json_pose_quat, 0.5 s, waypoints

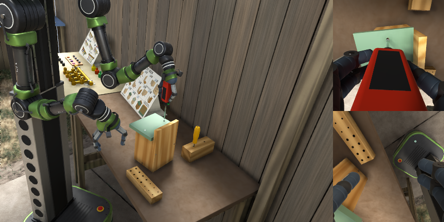R 418 -181 1108, 2 14 -99, -79 -60 -10, 79, tips 0 -49 145, 12 48 147, -12 48 147. L 517 185 1198, 1 0 -100, 84 -54 1, 35, tips 0 25 144, 12 -27 146, -12 -26 146. Base. Camera 889 -960 1781, -27 84 -48, 93 36 11
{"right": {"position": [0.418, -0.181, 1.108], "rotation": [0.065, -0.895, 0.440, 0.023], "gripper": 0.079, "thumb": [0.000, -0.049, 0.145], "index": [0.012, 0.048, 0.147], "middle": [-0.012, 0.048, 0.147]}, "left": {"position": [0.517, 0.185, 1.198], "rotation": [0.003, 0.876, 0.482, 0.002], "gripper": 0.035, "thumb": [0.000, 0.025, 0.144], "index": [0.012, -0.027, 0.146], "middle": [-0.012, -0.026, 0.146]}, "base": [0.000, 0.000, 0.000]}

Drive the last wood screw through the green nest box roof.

{"right": {"position": [0.419, -0.181, 1.108], "rotation": [0.065, -0.895, 0.440, 0.024], "gripper": 0.080, "middle": [-0.012, 0.047, 0.146]}, "left": {"position": [0.517, 0.186, 1.183], "rotation": [0.003, 0.879, 0.476, 0.000], "gripper": 0.020, "thumb": [0.000, -0.015, 0.121], "index": [0.012, 0.007, 0.132], "middle": [-0.012, 0.009, 0.131]}}
